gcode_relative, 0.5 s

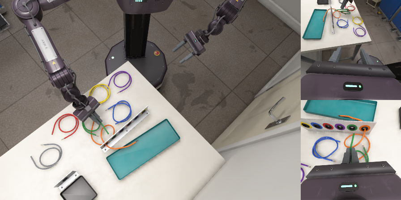R 609 -295 72, 46 41 -79, 68 -73 1, 4. L 369 124 188, 25 -75 -61, -95 -32 0, 60. Camera 894 -195 1136, -31 14 -94, 17 98 9

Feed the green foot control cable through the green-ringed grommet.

T1 G91 G1 X-2.3 Y5.0 Z-7.5 A-0.1 B0.1 C-0.2 S0.0
T2 G91 G1 X0.3 Y0.1 Z-0.1
